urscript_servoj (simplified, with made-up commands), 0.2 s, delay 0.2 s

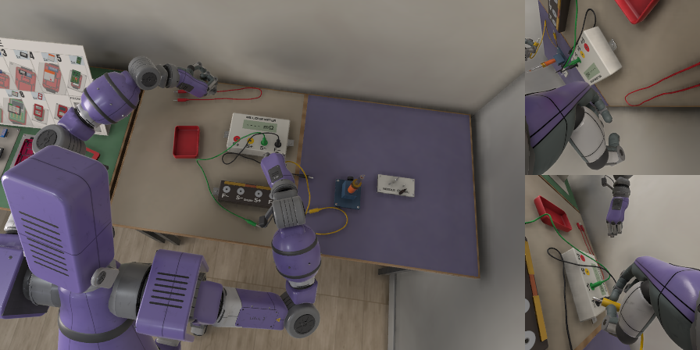R joints 28 60 38 129 73 -70 -23, 481 -370 125, 49 -18 -85, 74 61 30, 1, tips 19 34 107, 20 55 108, 7 45 63, -10 43 56. L joints 126 5 -77 51 101 -47 -126, 745 -124 147, 86 -37 -35, 50 71 49, 10, tips 18 -29 107, 18 -65 108, 7 -43 74, -10 -40 66. Torso joints 261. Base. Camera 121 -371 1068, 33 4 -94, 14 -99 1
right: servoj([0.4874, 1.0512, 0.6715, 2.2517, 1.2763, -1.2188, -0.3994])
right: rq_move(252)
right: set_thumb([0.019, 0.034, 0.107])
right: set_index([0.020, 0.055, 0.108])
right: set_middle([0.007, 0.045, 0.063])
right: set_ring([-0.010, 0.043, 0.056])
left: servoj([2.2029, 0.0916, -1.3462, 0.8870, 1.7553, -0.8284, -2.1962])
left: rq_move(227)
left: set_thumb([0.018, -0.029, 0.107])
left: set_index([0.018, -0.065, 0.108])
left: set_middle([0.007, -0.043, 0.074])
left: set_ring([-0.010, -0.040, 0.066])
set_torso([0.261])
set_base([0.000, 0.000, 0.0000])

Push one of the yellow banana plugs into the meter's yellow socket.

right: servoj([0.5878, 1.1782, 0.4512, 2.2662, 1.1857, -1.0216, -0.5130])
right: rq_move(255)
right: set_thumb([0.020, 0.050, 0.098])
right: set_index([0.022, 0.039, 0.097])
right: set_ring([-0.010, 0.043, 0.057])
left: servoj([2.2026, 0.0915, -1.3458, 0.8866, 1.7559, -0.8285, -2.1973])
left: set_thumb([0.018, -0.028, 0.107])
left: set_index([0.017, -0.065, 0.108])
set_base([0.000, 0.000, -0.0001])
